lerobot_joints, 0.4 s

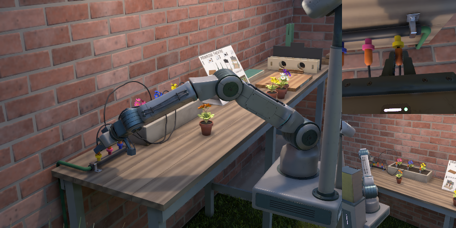R joints -48 49 -7 64 -49 39 78, 695 445 75, 77 -2 -64, 3 100 1, 14. Torso joints 366. Base. Camera -313 1516 681, 51 -80 -31, -85 -52 -4
{"j1.pos": -47.8, "j2.pos": 48.9, "j3.pos": -7.3, "j4.pos": 64.4, "j5.pos": -48.7, "j6.pos": 39.1, "j7.pos": 77.8, "grip.pos": 13, "t1.pos": 365.7, "forward.pos": 0.0, "left.pos": 0.0, "turn_left.pos": 0.0}

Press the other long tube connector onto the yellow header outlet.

{"j1.pos": -46.6, "j2.pos": 51.3, "j3.pos": -5.7, "j4.pos": 62.7, "j5.pos": -46.9, "j6.pos": 39.9, "j7.pos": 75.7, "grip.pos": 0, "t1.pos": 364.4, "forward.pos": 0.0, "left.pos": 0.0, "turn_left.pos": 0.0}
